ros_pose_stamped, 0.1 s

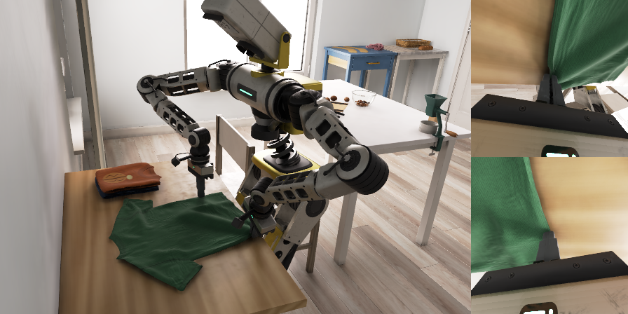R 220 -102 14, 0 6 -100, 5 -100 -6, 0. L 173 192 20, -14 -41 -90, 3 -91 41, 3. Base. Camera 713 1041 710, -44 -80 -41, -88 47 3
right_pose: {position: {x: 0.2200, y: -0.1022, z: 0.0139}, orientation: {x: -0.999, y: -0.027, z: 0.001, w: 0.030}}
right_gripper: {position: 0.0000}
left_pose: {position: {x: 0.1731, y: 0.1919, z: 0.0198}, orientation: {x: 0.975, y: -0.002, z: -0.070, w: 0.211}}
left_gripper: {position: 0.0027}
base: {forward: 0.0000, left: 0.0000, turn_left: 0.000}

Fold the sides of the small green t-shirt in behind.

right_pose: {position: {x: 0.2203, y: -0.1024, z: 0.0129}, orientation: {x: -0.999, y: -0.026, z: 0.000, w: 0.028}}
left_pose: {position: {x: 0.1731, y: 0.1917, z: 0.0203}, orientation: {x: 0.975, y: -0.002, z: -0.071, w: 0.211}}
left_gripper: {position: 0.0127}
